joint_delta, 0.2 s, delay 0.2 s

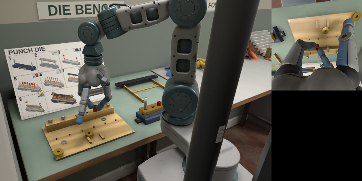R joints -5 -49 -4 120 0 65 5, 396 251 103, 0 1 -100, 66 75 1, 10, tips 0 -14 157, 107 0 152, 0 15 157, -101 0 154. Torso joints 498. Base. Camera -296 411 514, 81 -37 -44, -40 -92 4

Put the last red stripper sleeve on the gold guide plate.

R633497353588499566421490t500507496i502500499m500488494r503500501 B500500500
